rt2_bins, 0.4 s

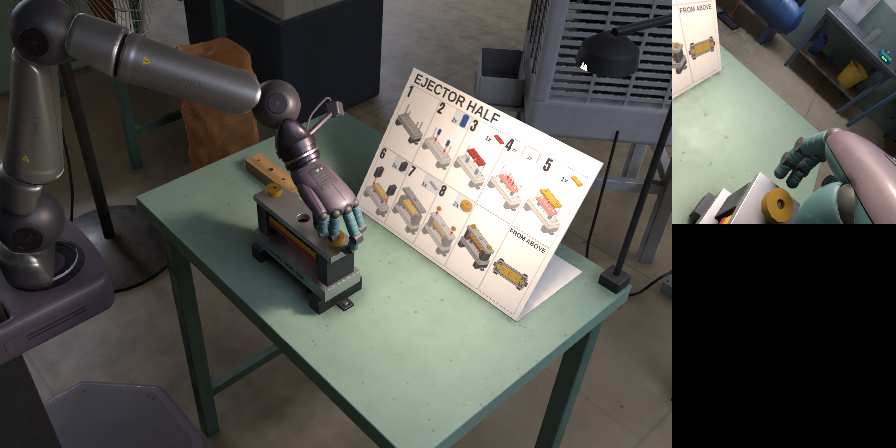R 423 -392 145, 0 -3 -100, 7 -100 3, 45, tips 15 17 124, 23 77 125, 6 76 125, -10 41 66, -21 39 60. Base. Camera -164 -1069 918, 50 58 -64, 76 -65 0

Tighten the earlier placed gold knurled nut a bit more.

0 128 128 128 128 128 128 197 128 138 128 128 119 128 128 119 128 128 128 128 128 128 128 128 128 128
